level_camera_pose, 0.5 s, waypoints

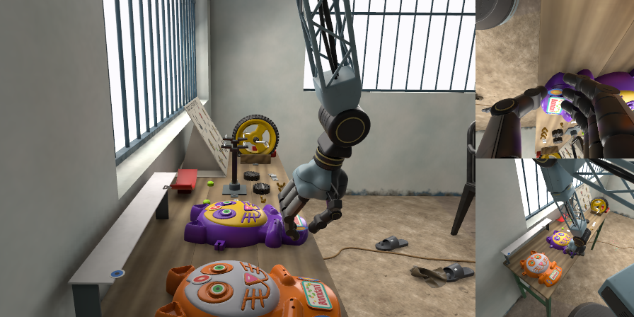R 159 362 775, -17 94 30, -98 -15 -11, 27, tips 0 -26 176, 30 24 178, 0 24 178, -30 24 178. Camera 1168, 0 25 97, 100 -1 0
R540591444483594530402485489027t500500500i500500500m500500500r500500500

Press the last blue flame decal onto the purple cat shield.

R538590444
